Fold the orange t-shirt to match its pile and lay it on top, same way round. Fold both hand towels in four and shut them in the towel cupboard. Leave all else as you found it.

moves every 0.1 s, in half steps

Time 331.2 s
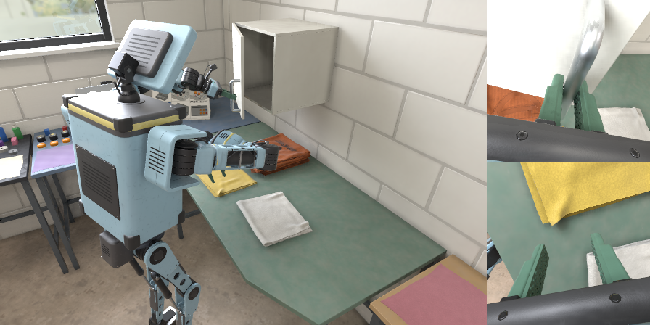C531 R467708557522597512584475548050e517647505 L486622595588545515517500402014e372612620

L434500503498508501500e431498513
L434500506500508500500e429498510
L435500511500506500500e428502508
L434500513498506501500
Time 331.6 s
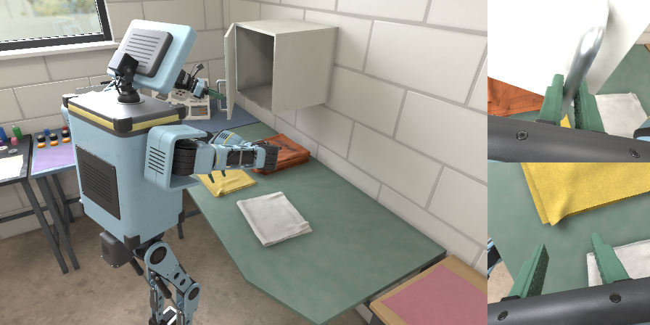C531 R467708557521597512584475548050e517647505 L471622596589545510511500401014e356612622

L437500517498508501500
L441500518498506501500
L464500513498502501500
hold
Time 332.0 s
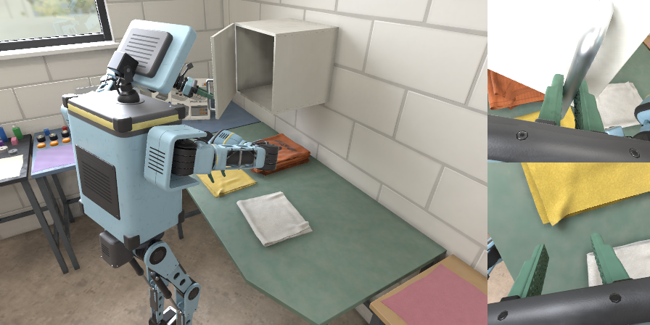C531 R467708557522597512584475548050e517647505 L461622599589545505506500400014e342614622

L502500503
hold
L497500505
L470500516500504500500
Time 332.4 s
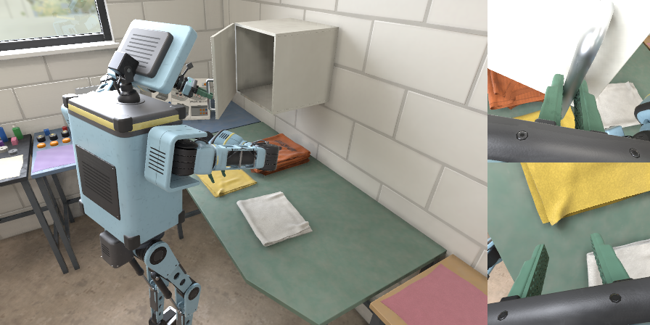C531 R467708557522597512584475548050e517647505 L460622599589545505505500400014e341614622

L439498530500508500500
L426498538499510498500e408506480
L426498542499512498500e412506475
L432500546498512501500
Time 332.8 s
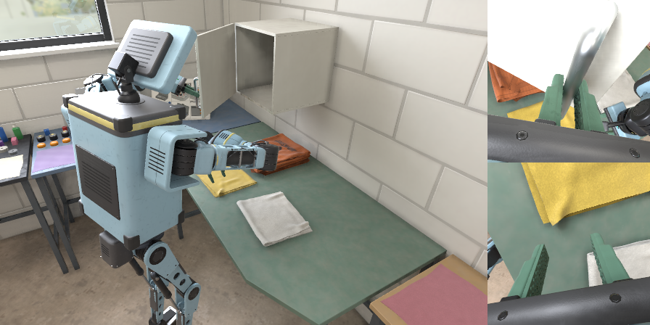C531 R467708557522597512584475548050e517647505 L444622605589545495495500400014e323616618

L435500551498512501500
L438500554498512501500
L439500558498512501500
L443500563498512501500
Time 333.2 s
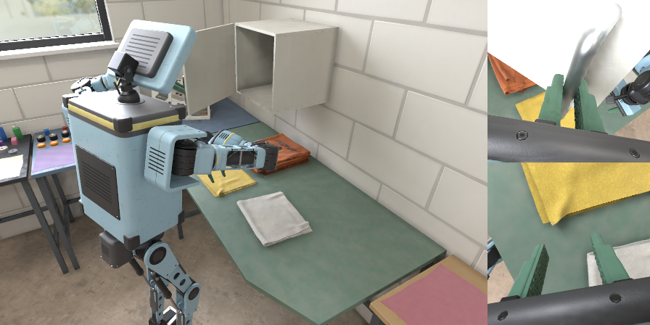C531 R467708557522597512584475548050e517647505 L430622615588545485483500402014e310619612

L447502565498512501500
L451502567498512501500
L455502569498514501500
L457502572498516501500
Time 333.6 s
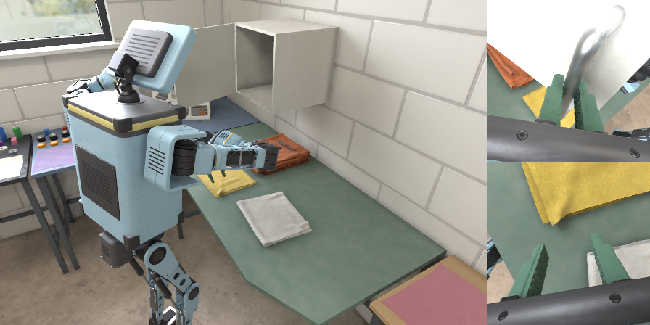C531 R467708557522597512584475548050e517647505 L417622628585545473470500405014e305621610

L461502574498516501500
L467502572498516501500e528496516
L473502569498516501500
L487502545
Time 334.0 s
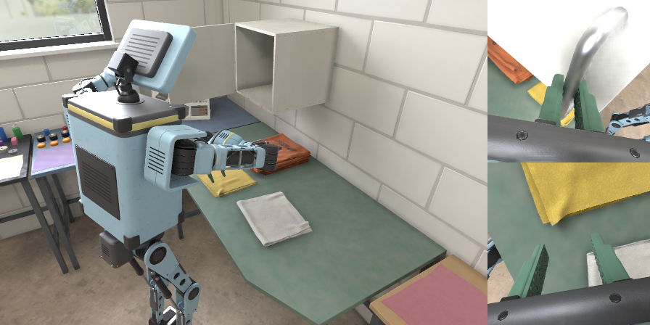C531 R467708557522597512584475548050e517647505 L409622642581544461457500410014e311621613

L501502517500500503500
L508502504500498503500
hold
L507502505
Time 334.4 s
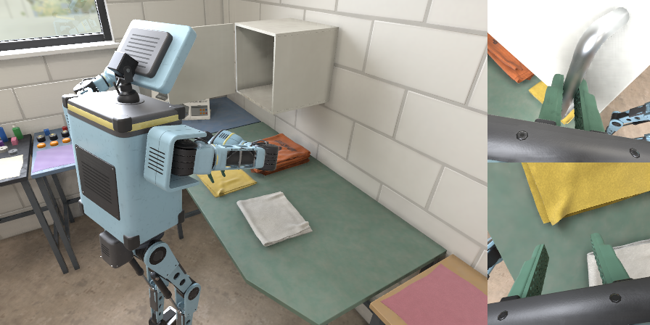C531 R467708557522597512584475548050e517647505 L409622643581545462457500410014e312621613

L501502514498502501500
L494502522498506501500
L491502527500508503500
L491502525500506503500
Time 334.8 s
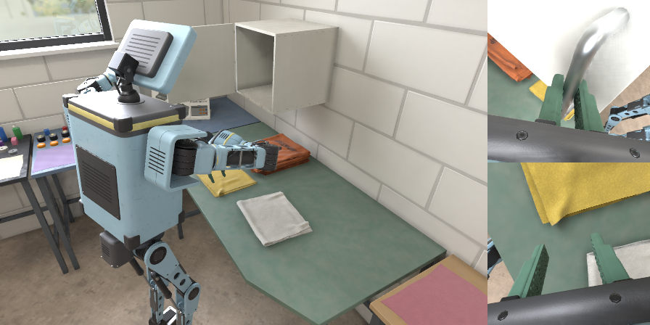C531 R467708557522597512584475548050e517647505 L407622648578545457452500412014e315621615

L494502515
L499502506498500501500
hold
hold
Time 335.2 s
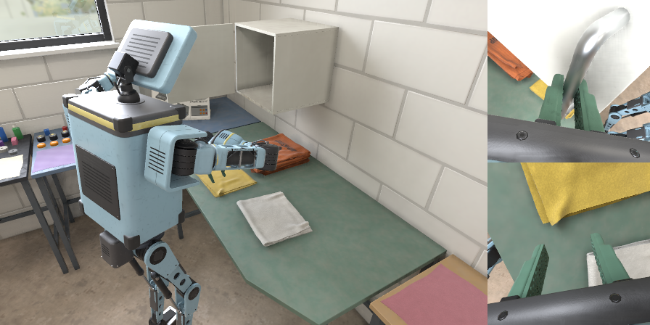C531 R467708557522597512584475548050e517647505 L406622649578545457452500413014e317621616

L495504514498502501500
L490504526498506501500
L487504533498508501500
L488504530500506503500
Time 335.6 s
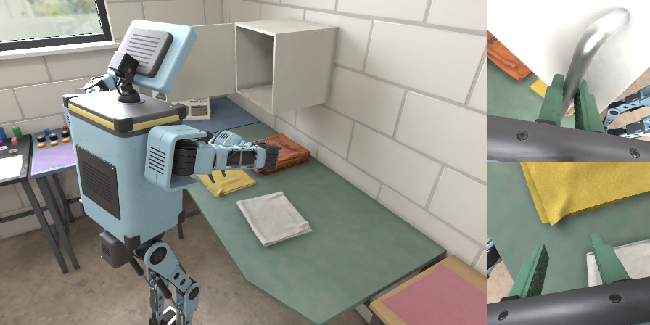C531 R467708557522597512584475548050e517647505 L405622653576545453447500415014e322621618

L492504519500504503500
hold
hold
hold
L493506513500502503500
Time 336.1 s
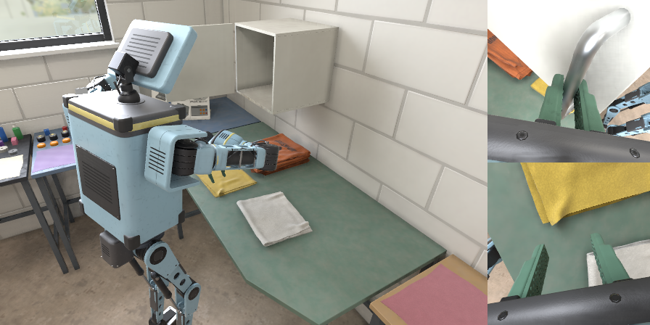C531 R467708557522597512584475548050e517647505 L404622655575545452446500416014e325620619

L490506523500504503500
L489506529500506503500
L488506527500504503500
L492506516500502503500
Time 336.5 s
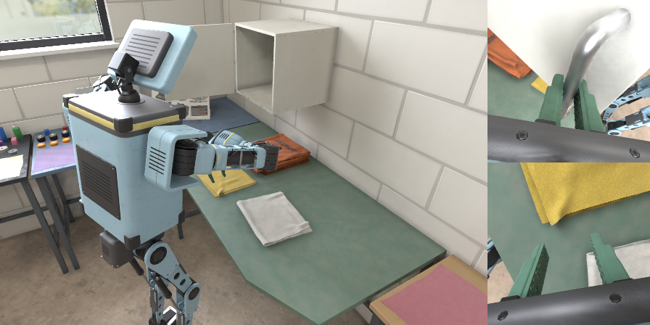C531 R467708557522597512584475548050e517647505 L403622660573545448442500419014e333619621

hold
hold
L494506502
L494506502500500503510
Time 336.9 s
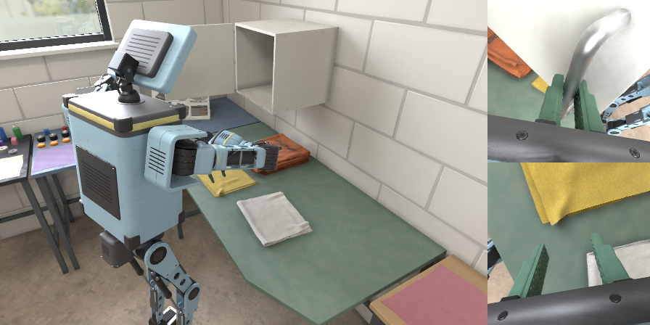C531 R467708557522597512584475548050e517647505 L403622661573545448442500419014e334618621

hold
L494506502501498504516
L497500502
hold
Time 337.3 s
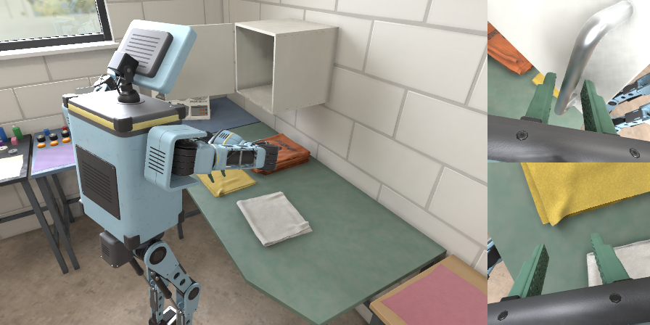C531 R467708557522597512584475548050e517647505 L401623661572546449442499418031e333618621

hold
hold
hold
R502498503500496500500 L486494508496498495500
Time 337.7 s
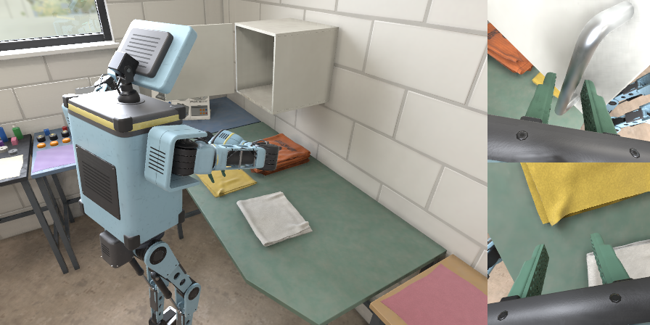C531 R467708557522597512584475548050e517647505 L401622662572546448442499418031e333618621

R508496507499492498500 L475486517493494491503
R510496510497492500500 L469484522493494491500
R511496511497490500500 L468488517493494491508
R515496516496484498500 L460506504494494492500
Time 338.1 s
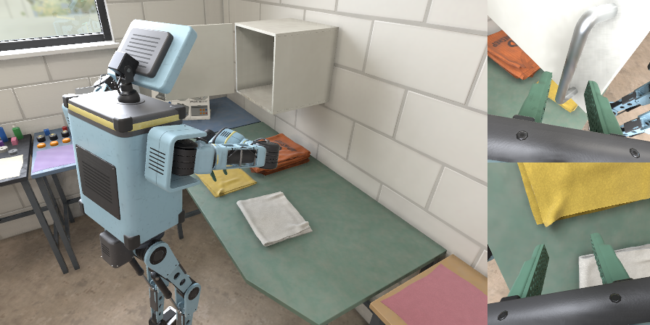C531 R469707560521597512580476555050e518646505 L395620665578538450446499416039e333618621

R519498521494478499500 L445526492496492495505
R520496525494476499500 L438536485499492496500
R521496524494474499500 L436536484499494496506
R521496524493474498500 L439536484498494497500
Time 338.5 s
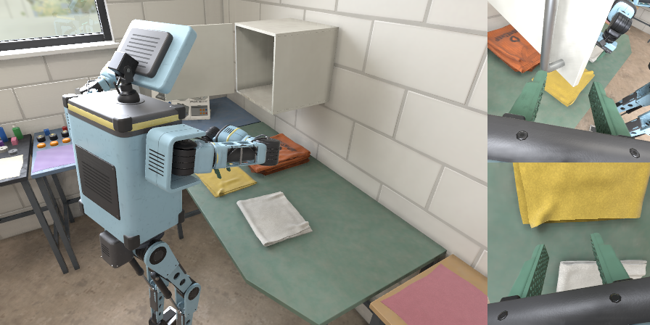C531 R473706564520597511570478568050e518642505 L383626663581535453450499413050e317624616

R521498524493476498500 L448538482498492497500
R521500527494474499500 L473554473499490498500
R522500531494472499500 L500572464501488502500
R523500530493472498500 L514580459502488503500
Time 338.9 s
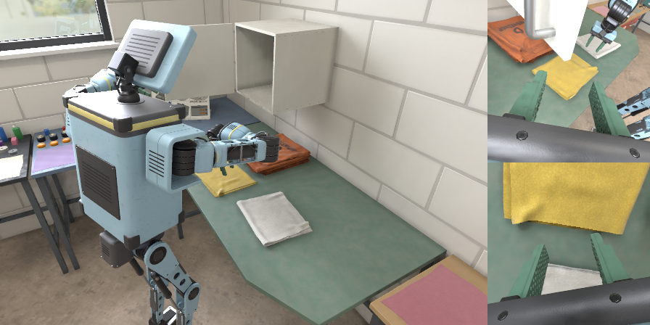C531 R479705571518598510552482583050e518640507 L377640656585534461458499409050e302627607

R522500531493470498500 L515580458501488504500
R522500531495472497500 L515578458500488503500
R522500531496472498500 L515580458501486502500
R521500530494472499500 L515580458502486503500
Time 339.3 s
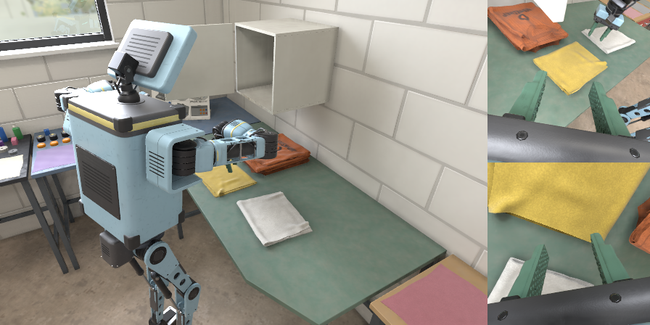C531 R483705578518598510532485593050e517637510 L381658646588536469467499405050e292625599

R521500530493472498500 L518578458501488504500
R522500534495470497500 L528574458501484504500
R520500535495468497500 L541570458501482504500
R520500535495468497500 L548566457502482503500
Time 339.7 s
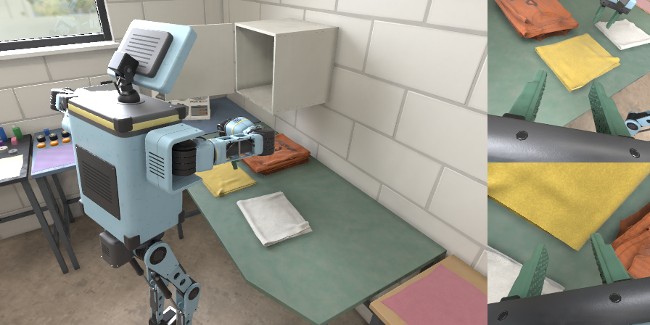C531 R488705585518598509509489599050e515636513 L388674637590539480479499402050e289624596

R520502535495468497500 L549566456502480503500
R518502536495468497500 L548564457501480504500
R518500536495468497500 L548564457500480503500
R518500536495468497500 L548566457500480503500
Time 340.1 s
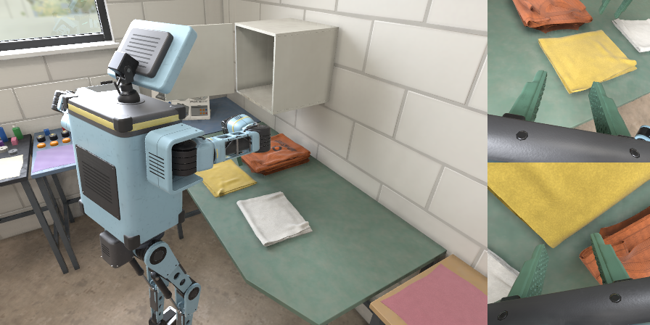C531 R492706593517598509484493599050e511635518 L399688627591541494494499400050e290627597

R517500532495472497500 L543562461501482504500
R510500520498482497500 L526538475502488503500
R503500508
L500500500500500500500
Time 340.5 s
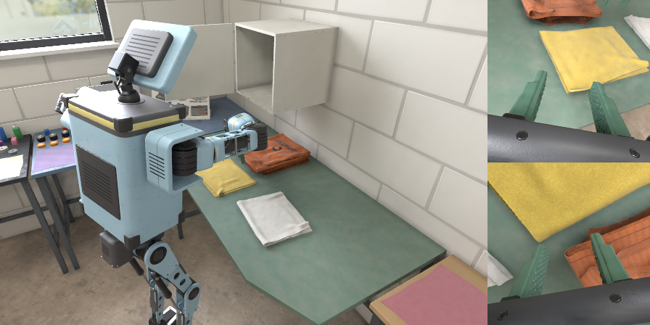C531 R494706597518598510473495596050e508635520 L404695623591542501502500400050e292632598

hold
L500500500
hold
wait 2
L502500503497498500500
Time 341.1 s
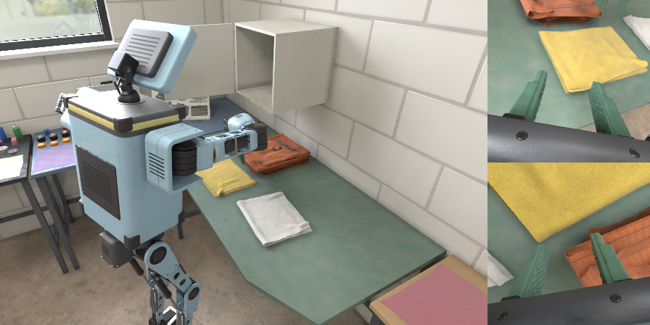C531 R494706597518598510474495596050e508635520 L404695623591542501501500400050e292632599

L509500505493494501500
L515502509489488499500
L521502511486484498500
L525504513482480499500
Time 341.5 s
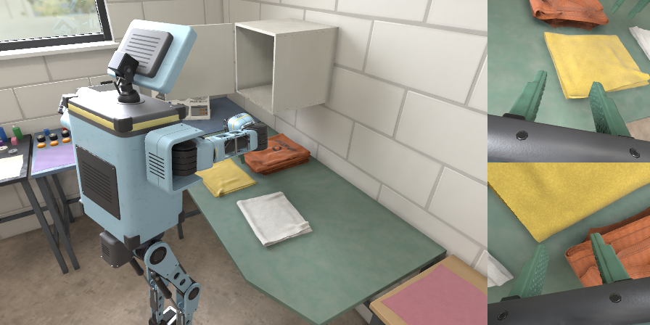C531 R494706597518598510474495596050e508635520 L408695625591542506511490401050e294633600

L531502517476476499500
L535504518469472496500
L539504520466468496500
L542506518461466495500
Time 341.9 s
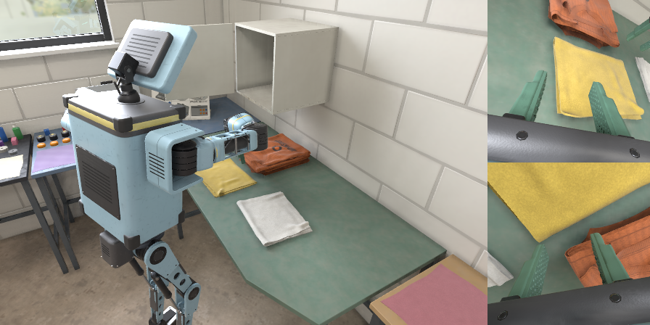C531 R494706597518598510474495596050e508635520 L415696629590542514529470409050e299638603

L545506518458462495500
L544508517455458495500
L545512513450456491500e537534514
L544514511447454491500
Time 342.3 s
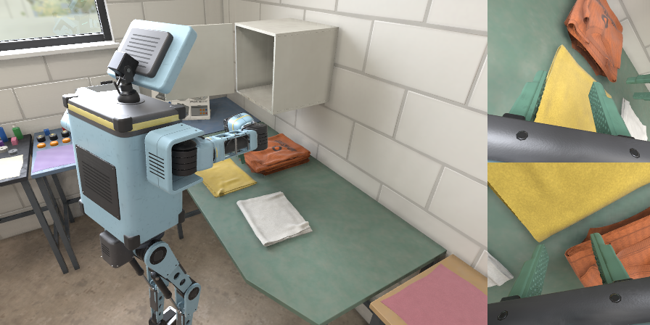C531 R494705597518598510474495596050e508635520 L426698632585545527552436443050e307645607

L543514507445450492500
L540516499443448492500e546540510
L541518494441448490500e549538510
L540518489439446490500e552538508
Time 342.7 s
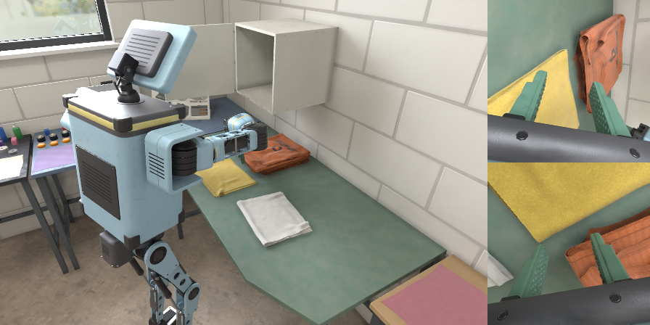C531 R494706597518598510474495596050e508635520 L435702632576554536558419499050e317653609

L534520481440444491500e552538505
L529520475441444493500e552538502
L527522466441444493500e554538498
L523520462444444496500e554536498
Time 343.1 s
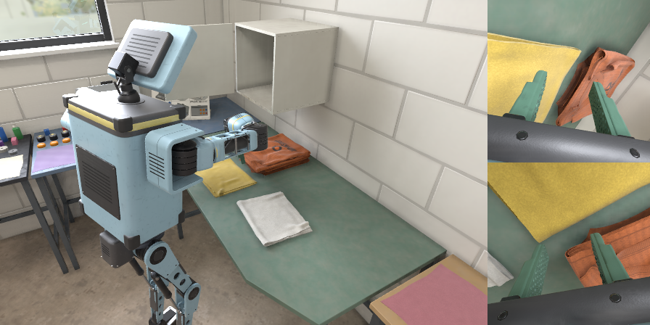C531 R494705597518598510474495596050e508635520 L441706626563568538541429557050e328662610

L519516457445444498500e555534495
L516518452449444499500e554534491
L513512452453446501500e553528489
L509510447457450503500e550526489
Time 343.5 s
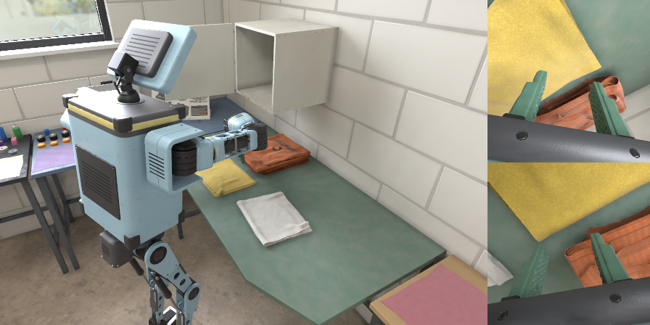C531 R494705597518598510474495596050e508635520 L445710616548582532510459591050e340669608

L505510445460452504500e547526489
L502504448464454506500
L502500450468458507500
L500498452472462509500
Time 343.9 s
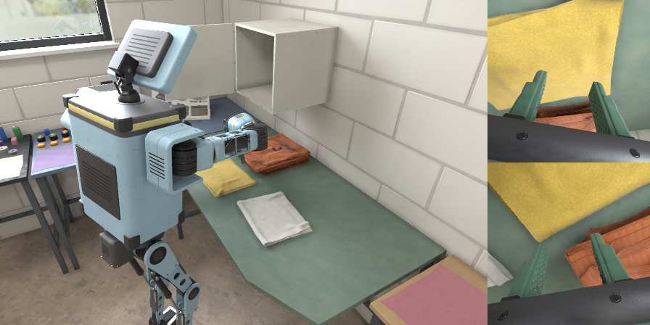C531 R494705597518598510474495596050e508635520 L445711604535591523479484596050e350674605

L498500456475468510500
R500500500 L496496460479470509500
L496496465483474508500e527506492
L496496472488480507500
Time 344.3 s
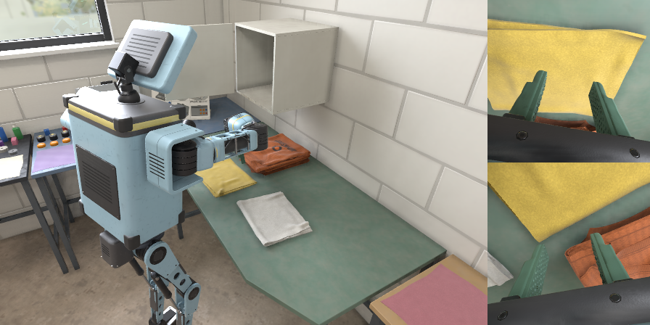C531 R494705597518598510474495596050e508635520 L444710595525596515459497591050e357677602

L496496478489484506500
L496496482491488505500
L499496488495492504500
hold
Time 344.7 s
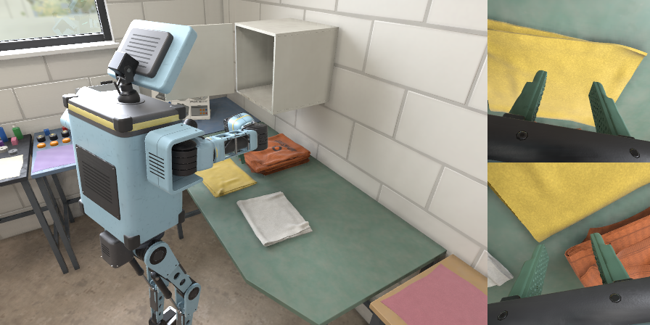C531 R494705597518598510474495596050e508635520 L444709592521597512452500587050e360678601

L502500499
hold
hold
R489522519498490501500 L509518498
R478546537496480501500 L518536496499498498500
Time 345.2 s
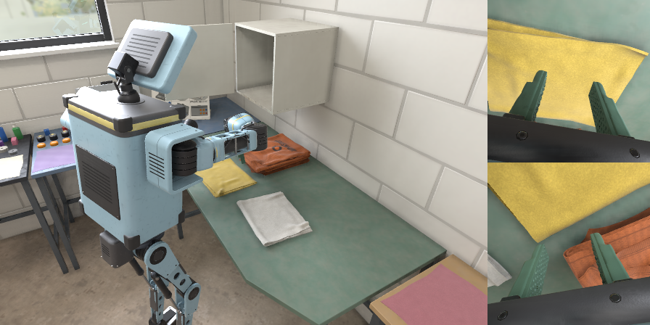C531 R493707599517598510471495596050e507636522 L445710592521597512452500588050e360679600

R473558544493476501500 L519544495497496500500
R475552545494474499500 L520540497
R473552544496474498500 L522540496500496500500
R476552541496478498500 L521540494
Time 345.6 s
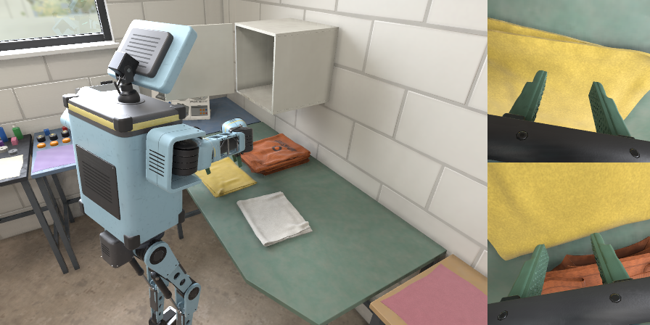C531 R488718607515598508456499590050e492643531 L449719591521597511450501586050e363682597

R484546525497486500500 L512538496
R493538508 L504536499499500498500
R502534499 L500534500
R500532500 L499532498
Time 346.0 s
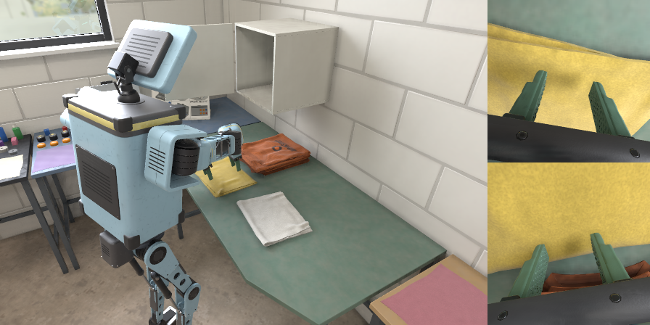C531 R485728612515599508448501586050e482649534 L451728591521597511449501586050e363684594

R500524500 L497524500
R500514500 L500514500
R500510500 L501508502
R500510500 L500508500
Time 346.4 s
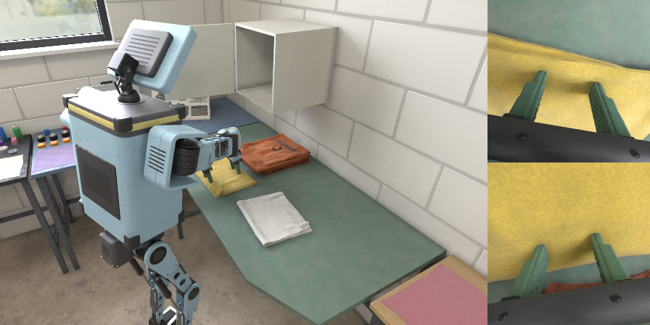C531 R485732612515599508448501586050e479651535 L451732591521597511449501586050e363685593

R500510500 L500510500
R500510500 L500510500
R500510500
hold
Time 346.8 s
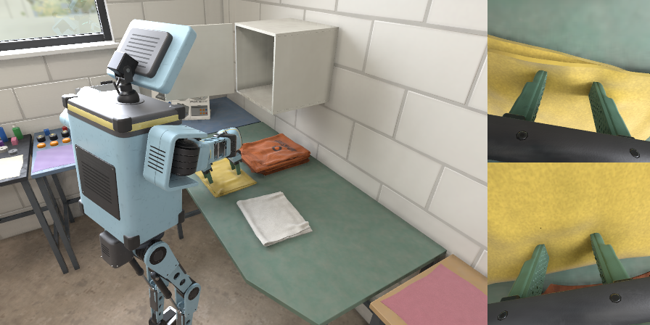C531 R485732612515598509448500586050e478652535 L451733591521597511449501586050e363685593

hold
R500508500500500500494 L500506500500500500494
hold
hold
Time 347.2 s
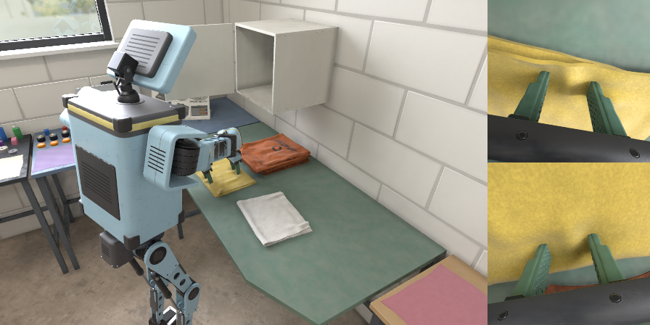C531 R485732612515598509448500586044e478652535 L451733590521597511449501586045e363685593

hold
R502508499499500498494 L498506501498500501494
hold
hold
hold
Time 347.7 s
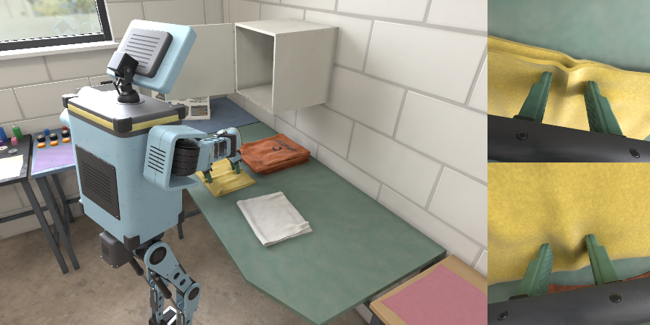C531 R485732612515598509448501585039e478652535 L451733590521597511449502586039e363685593

R502510499500500500494 L498506501500500500494
hold
hold
hold
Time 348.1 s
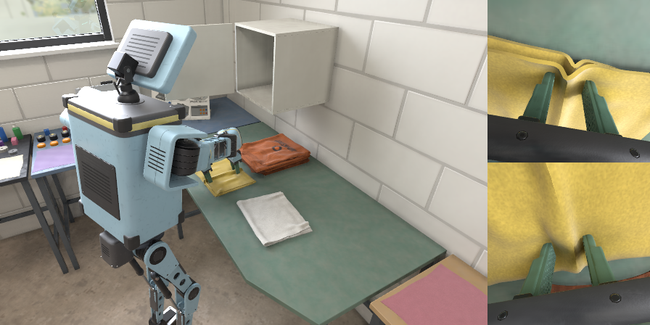C531 R485732612515598509448500585033e478652535 L451733590522597511449501586034e362685593

R502508499498500501494 L500506500500500503494
hold
hold
hold
